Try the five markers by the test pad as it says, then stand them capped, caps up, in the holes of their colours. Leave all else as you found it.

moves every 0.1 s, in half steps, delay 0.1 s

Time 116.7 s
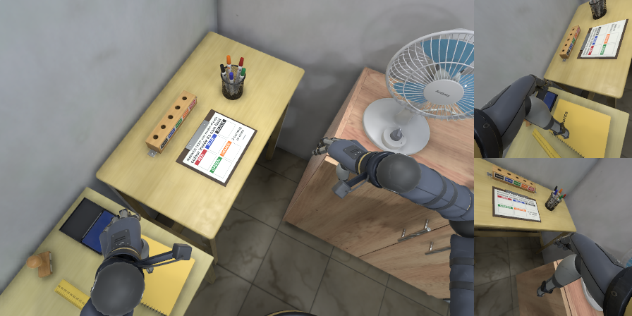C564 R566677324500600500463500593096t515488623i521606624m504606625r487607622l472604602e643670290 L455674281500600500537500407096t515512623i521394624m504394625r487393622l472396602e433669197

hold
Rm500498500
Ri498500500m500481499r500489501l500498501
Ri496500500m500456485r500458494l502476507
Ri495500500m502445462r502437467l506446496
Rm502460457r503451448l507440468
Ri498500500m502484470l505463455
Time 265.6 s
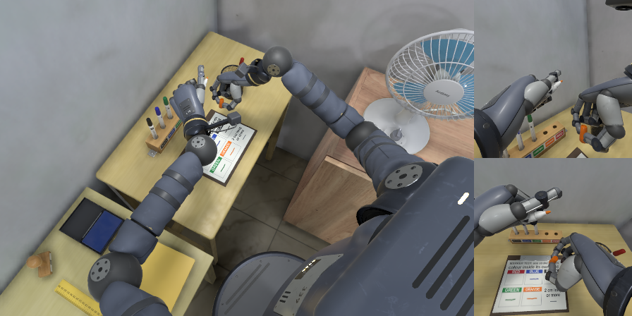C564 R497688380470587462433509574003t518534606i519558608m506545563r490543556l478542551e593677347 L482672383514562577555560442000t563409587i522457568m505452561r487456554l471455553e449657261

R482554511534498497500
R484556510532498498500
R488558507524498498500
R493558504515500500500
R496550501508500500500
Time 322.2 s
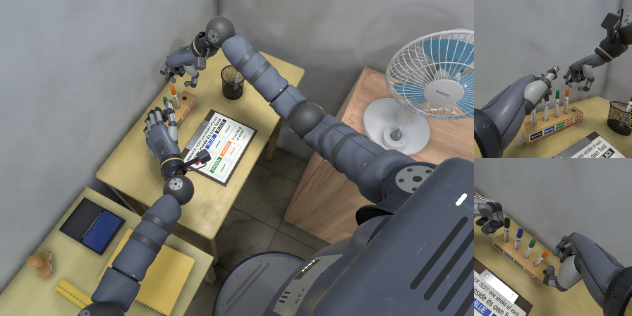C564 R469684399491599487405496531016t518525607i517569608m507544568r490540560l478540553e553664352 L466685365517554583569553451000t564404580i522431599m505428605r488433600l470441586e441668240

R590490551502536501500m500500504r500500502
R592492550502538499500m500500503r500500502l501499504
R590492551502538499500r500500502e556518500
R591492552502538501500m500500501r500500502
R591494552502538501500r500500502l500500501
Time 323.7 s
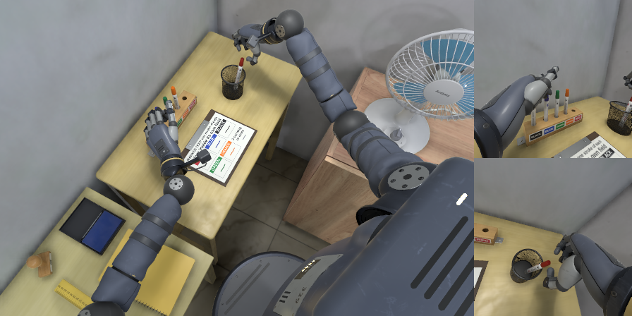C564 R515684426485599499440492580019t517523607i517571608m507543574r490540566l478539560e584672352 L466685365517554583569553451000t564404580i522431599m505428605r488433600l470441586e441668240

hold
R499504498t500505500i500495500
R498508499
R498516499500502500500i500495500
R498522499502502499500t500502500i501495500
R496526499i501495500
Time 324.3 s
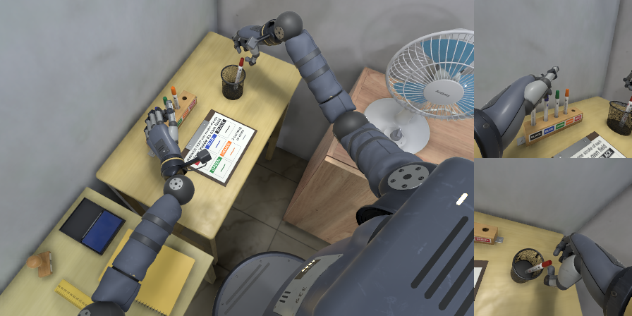C564 R515686426485599499440492580012t517527607i517566608m507543574r490540566l478539560e584673352 L466685365517554583569553451000t564404580i522431599m505428605r488433600l470441586e441668240

R495526497t501502500i501495500
R498522499t500503500i500495500
R498514499t500504500i500495500
Rt500504500i501495500
R500498500t500504500i501495500
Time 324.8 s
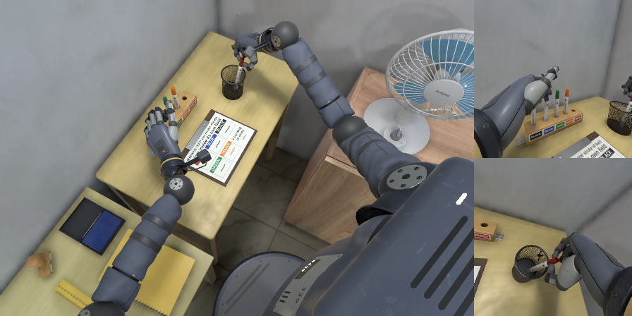C564 R514692425485599500441491580005t517531607i518558608m507543574r490540566l478539560e584675350 L466685365517554583569553451000t564404580i522431599m505428605r488433600l470441586e441668240

R500486500t501503497i501495497
R502472499t502513492i503487491m500500498r500500498l501500498
R502444501t503522485i505480483m500500497r500500497
R502420501t503525483i506478482m500500497l501500497
R499408498498500501500t503527482i506476481m500500497r500500497
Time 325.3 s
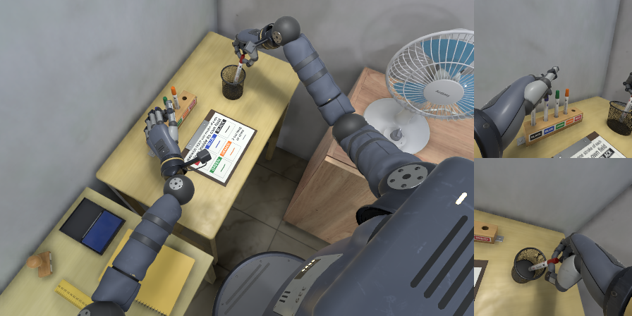C564 R514686426485599500441491580002t519533607i518556608m507544572r490540564l479539558e584673352 L466685365517554583569553451000t564404580i522431599m505428605r488433600l470441586e441668240

R495410491495498503500m500500497r500500497l501500497
R490430478489498511500t502526481m500500497
R482454465482498519500i506475480m500500497r500501497l500500498
R476476455480496524500m500500497l500500498
R470486448476494527500
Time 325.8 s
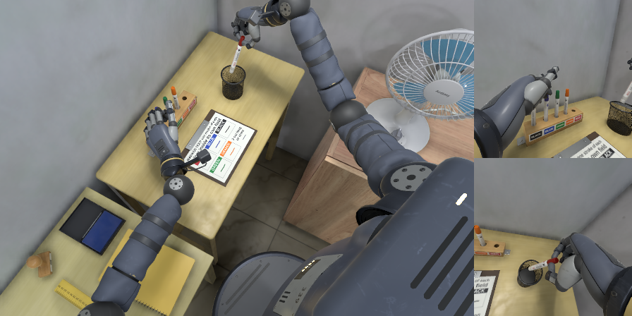C564 R512666421478597492440493580002t518533607i518557609m507544567r490540560l479539554e580667356 L466685365517554583569553451000t564404580i522431599m505428605r488433600l470441586e441668240

R469492444474494528500m500500497r500501498l500501498
R469494444475496530500
R469494444475496530500
R469494444475494530500i506475479m500501499r500501499l500501499
R469494444474494528500
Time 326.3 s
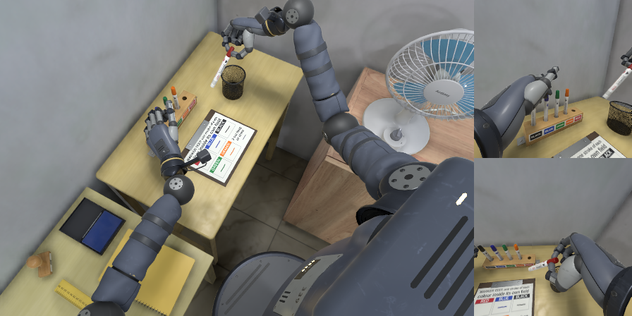C564 R503663405454584470439495579002t518534607i518557609m507544563r490542557l478540552e576674351 L466685365517554583569553451000t564404580i522431599m505428605r488433600l470441586e441668240

R467494445474496528500
R467494445473496530500
R469494444475494530500
R472496448476494527500
R474496455479496522500e471528460
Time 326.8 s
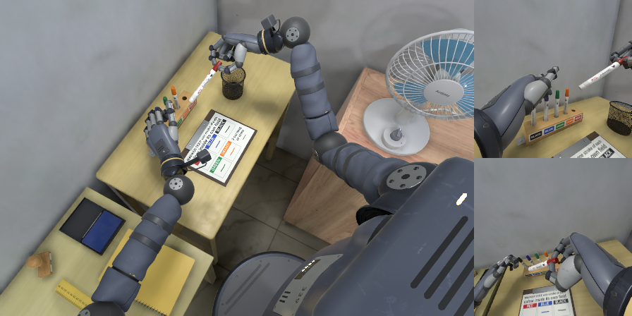C564 R493660390437559450436496577002t518534607i518557609m507545563r490542556l478541551e571683341 L466685365517554583569553451000t564404580i522431599m505428605r488433600l470441586e441668240

R482498470486498516500
R489498482492498508500
R495500491497498503500
hold
hold
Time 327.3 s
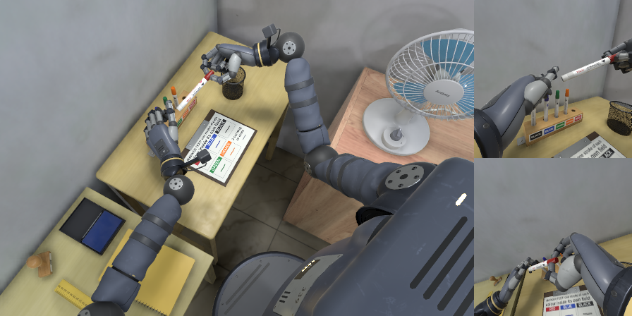C564 R489659382431545443435497576002t518534607i518557609m507545563r490542556l478541551e566688335 L466685365517554583569553451000t564404580i522431599m505428605r488433600l470441586e441668240

R500500500500500500500
L502498501i500508492m500509492r500509492l500506493
L514488515499502502500i500510491m500511490r500510490l501507491
L527476530497504505500i500509491m500510490r500509490l501507491
L538468542497504505500i500507490m500508489r500507489l501505491
L540468543497504505500i500505490m500506489r500506489l500504491e518474551
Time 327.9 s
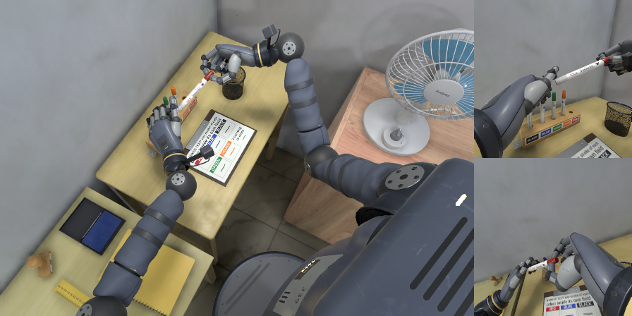C564 R489659382431545443435497576002t518534607i518557609m507545563r490542556l478541551e566688335 L469682368517555582567554450000t564404580i522440590m505439595r488443590l471448577e442667244

L539472537i500506490m500506488r500506489l500504491e516476545
L532478529i500506489m500507488r500506488l500504491
L530484525i500506489m500506488r500506488l500504491
L525484524i500501498m500502497r500501497l500501498
L520488520t499500500i501500500m500500499r500499500
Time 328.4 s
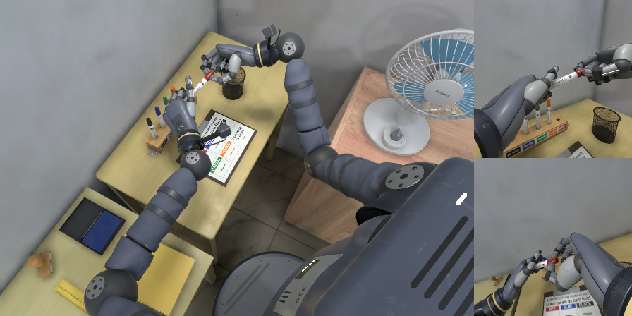C564 R489659382431545443435497576002t518534608i518557609m507545563r490542556l478541551e566688335 L478676377517556581565555448000t564404580i522450573m505450575r488453571l471455562e447663255

L512494513i500500499m500500499r500500499l500499500
L505498509t498499500i500500499m500500498r500500499l500500499
L500500506t496498499i500500499r500500499
Lt496498499i500500498m500500498r500500498l500500499
hold
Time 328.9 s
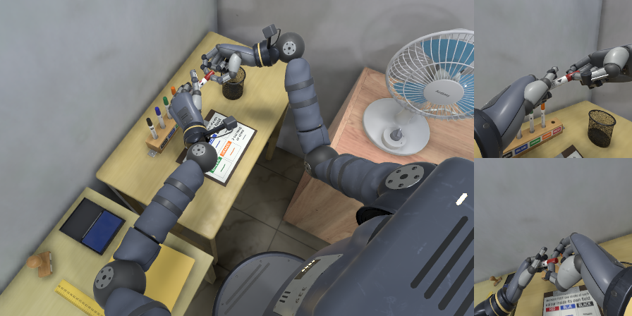C564 R489659382431545443435497576002t518534608i519557609m507545563r490542556l478541551e566688335 L481675381517556581565555448000t562403579i522451572m505450573r488453570l471455561e450662259

Lt496499499r500500499
Lt496499499i500500499m500500499r500500499
Lt496499499i500500497m500500497r500500498l500500499
hold
Li500500498
Lt502500501i500499507m500499507r500499507l500500506
R499500498 L502498501t505502502i500493518m500495522r500494520l500495516
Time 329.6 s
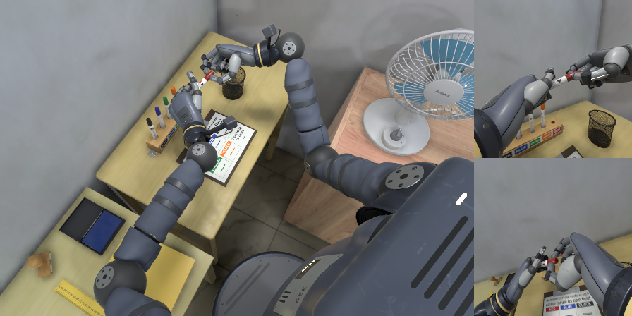C564 R489659382431545443435497576002t519534608i519557609m507545563r490542556l478541551e566688335 L481675381517556581565555448000t555400577i522452568m505450569r488453566l471454560e450662259

Lt509504502i500480529m500480533r500486528l499488523
L500500500i500480522r499483524
Li500487511m500485512
Li500495503m500493504r500492505l499495503
hold
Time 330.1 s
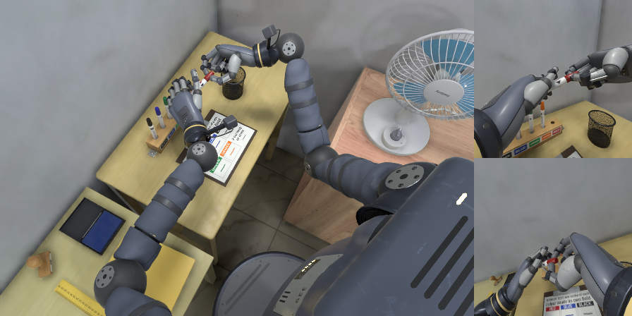C564 R489659382432545443435497576002t518534608i518557609m507545563r490542556l478541551e566688334 L481674381517556581565555448000t564404580i522432598m505430604r487436599l470443584e450662259

hold
hold
R498500501
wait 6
R502498501 L499500498
R505496503 L495502495
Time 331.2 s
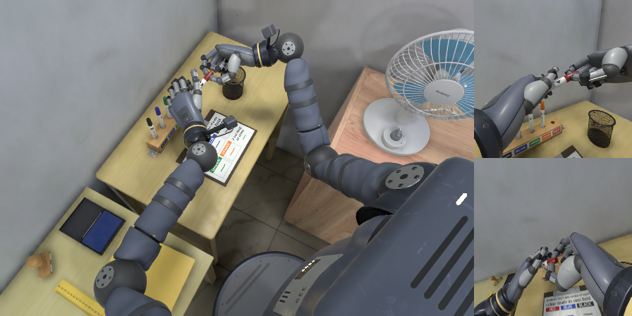C564 R488659382432545443435497576002t518534608i518557609m507545563r490542556l478541551e566688335 L481675381517556581565555448000t564404580i522431599m505428605r488433599l469440585e450662259

R510494506 L489506490
R513494509 L484510486e486500485
R510494508 L475516476e481504474
R505496505 L466520466e478512463
R500498500499498498500 L460526457501498498500e475518453
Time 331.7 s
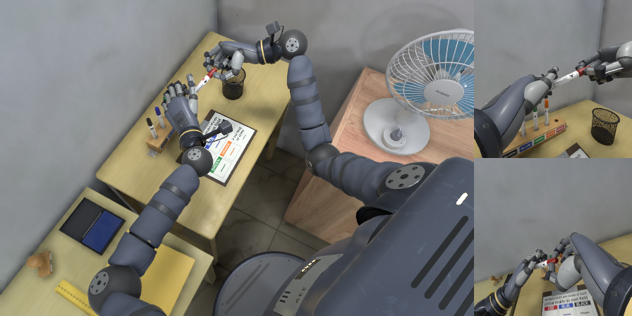C564 R491658384432545443435497576002t518534608i518557609m507545563r490542556l478541551e567687336 L477677378517556581565555448000t564404580i522431599m505428605r488433599l469440585e448663255

R493502496501494496500 L457530454e473518447
R488504495501492496500 L459528455501498498500e478518450
R488504495500492494500 L465524462501498498500e484516455
R493502496500494494500 L477516475502498499500e490510470
R497500497 L488508487e494504485
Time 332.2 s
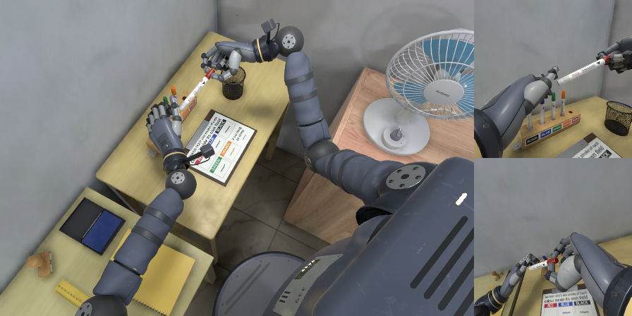C564 R489659383436547439431499572002t518534608i518557609m507545563r490542556l478541551e566685338 L467684367517555582567554450000t564404580i522431599m505428605r488433599l469440585e442667242

L497502495
hold
L500500500
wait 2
R500500500
L508494508i500509491m500511490r500510490l501508492
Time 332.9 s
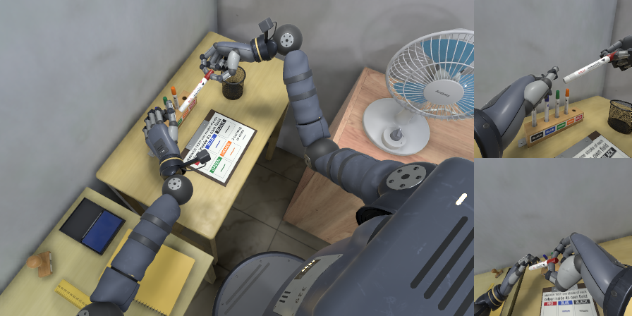C564 R489659382438548439430500571002t518534608i518557609m507545563r490542556l478541551e566685339 L465685365516555582567555450000t564404580i522431599m505428605r488433599l469440585e441668240

L525484522501500498500
L538476535i500508490m500510489r500509490l501507491
Rt501525480r500501499l500501500 L547470545499498498500i500506490m500507489r500507489l501505491e527488555
L545470544i500506490m500506489r500506489l501504491e527484555
L536476536i500506490m500507488r500506489l500504491e524486543
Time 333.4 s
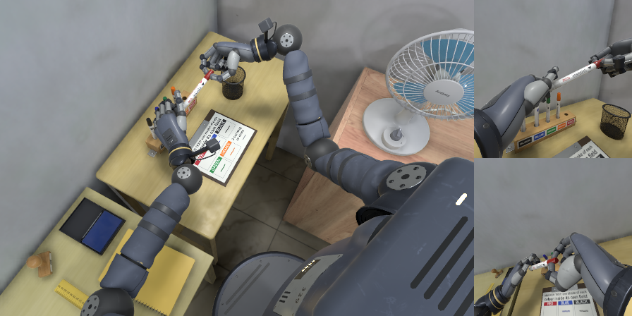C564 R489659382438548439430500571002t518534608i518557609m507545563r490543556l478541551e566685338 L472680372517554582568554451000t564404580i522442586m505441591r488445586l471450574e445667248

L528480528502500499500i500506489m500507488r500506488l500504491e521490534
L526480526i500505489m500506488r500505488l500503491
L523484523i501500500m500499500r501500500l500500501
L517490518t499499500i500500499m500500499r500500499l500499500
R499500498500498500500 L510494514i500500499m500500499l500499500
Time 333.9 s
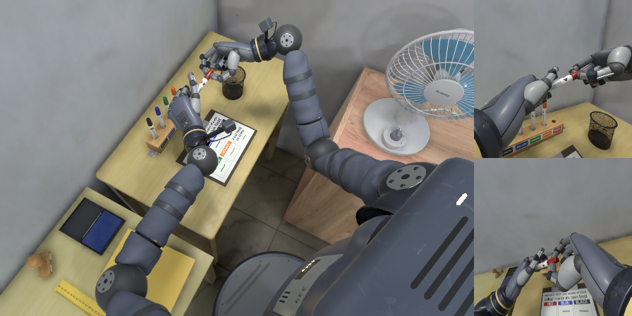C564 R489659383437548439430500572001t516534607i518557609m507545563r490543556l478542551e566685339 L480675380517554583569554451000t564404580i523450572m505450574r488453569l471455561e451664257

R497500497 L504498507t497498499i500500498m500500498r500500498l500500499
L501500504i500500497m500500497r500500498l500500499
Lt497499499i500500497m500500496r500500497l500500499
Rt503524482i506474477 Lt497499500i500500496m500500496
Lt499500500i500500496m500500496r500500497l500500499
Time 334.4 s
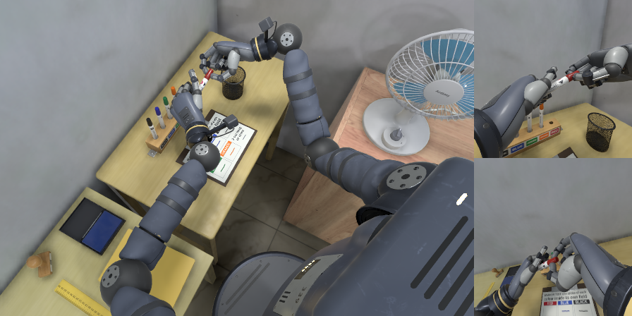C564 R489659383438548438429500571001t516535607i518557610m507545563r490543556l478542551e566684339 L481675382517553583569554451000t560402579i522450571m505450571r488453567l471454561e453664259

Lt503502501i500500495m500500495r500500496l500500498
Lt505503501m500500495r500500496
Li500500495m500499496r500500496l500500498
Lt501501500i500500499m500500501r500500501l500500501
L502498499501500502500t501500500i500498509m500499516r500500514l500499510
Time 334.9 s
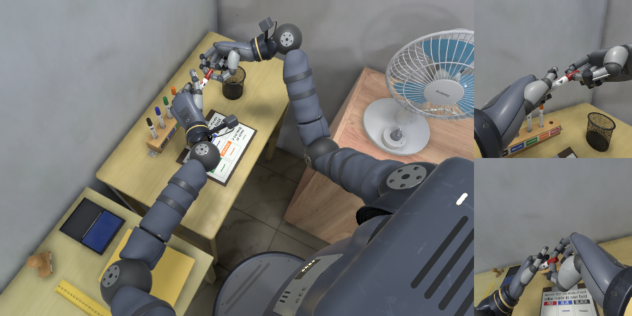C564 R489659382438548438429500571001t516534607i519557610m507545563r490543556l478542551e566684339 L481675382517554583569554451000t563404579i522451569m505450565r488453562l471454559e453664259

Lt500499500i500489523m500490530r500487533l499492523
Li500485525m500479535r500481533l499487523
Lt501500500
Lt501501500i500489509m500487510r499490507l499493506
L499500498
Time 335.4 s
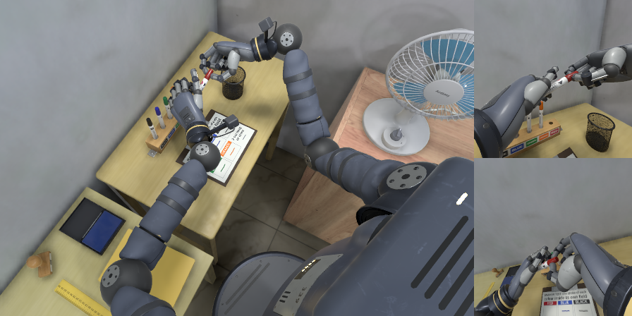C564 R489659382438548438429500571001t516535607i519557610m507545563r490543556l478542551e566684339 L482675382517553583568554451000t564404579i522438595m505433602r488437598l470443584e453664259

L497502497
L494504491i500498500
L487508483
R500500500501502502500 L478514473e479504475
R502500499501506504500t504524482 L469520463
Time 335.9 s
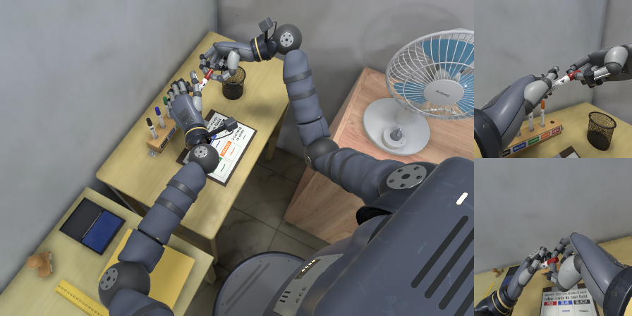C564 R489659382438548438429500571001t516534607i519557609m507545563r490543556l478542551e566684339 L480675380517554583568554451000t565405579i522431599m505428605r487434599l469441586e451665257

R501500498502510506500 L461524456
R501500498502514508500 L457528454498500501500
R501500498502514508500 L460524459e472504456
R501500498502510506500 L467520468
L478510481
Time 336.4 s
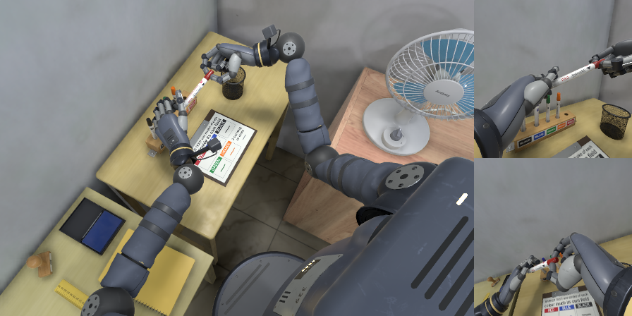C564 R489659382430546445437495577001t516534607i519557609m507545563r490543556l478542551e567688334 L470682369516554582568554451000t565405579i522431599m505428605r487434599l469441586e444667246

R502500499500502500500 L490506492
hold
R500500500
hold
hold
L514486515499502502500i500509492m500509492r501509492l501506493
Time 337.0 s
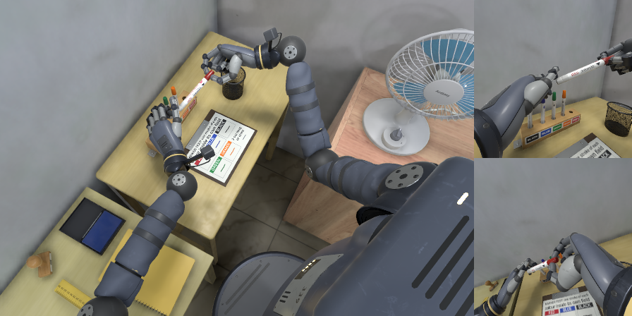C564 R489659382428545447438495579001t516534607i519557609m507545563r490543556l478542551e567689333 L468683367516554582568554451000t565405579i522431599m505428605r487434599l469441586e442668242

L529474530497504505500i500510491m500511490r501510490l501507491
L535470538497504505500i500509490m500510489r500509490l501507491e512474546
L535476536497502503500i500507490m500508489r500507489l500505491e514476544
L531478531i500506490m500506489r500506489l500504491
L528482526i500506490m500507488r500506489l500504491
